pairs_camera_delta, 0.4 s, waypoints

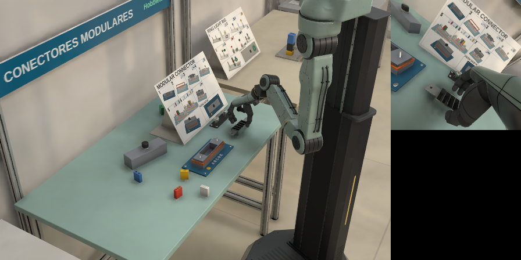R 210 -40 2396, 1 84 55, -83 -30 47, 52, tips 19 20 149, 31 92 150, 8 91 150, -13 49 79. Base. Camera 1335, -1 -84 -55

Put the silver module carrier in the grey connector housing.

position x=+1 y=+14 z=+9 rotation rx=+0.6 ry=+0.4 rz=+0.3 grip=-12 thumb thumb_x=+0 thumb_y=+6 thumb_z=+0 index index_x=+0 index_y=-8 index_z=+0 middle middle_x=+0 middle_y=-4 middle_z=+0 ring ring_x=+0 ring_y=+0 ring_z=-1 | base forward=+0 left=+0 turn_left=+0.0
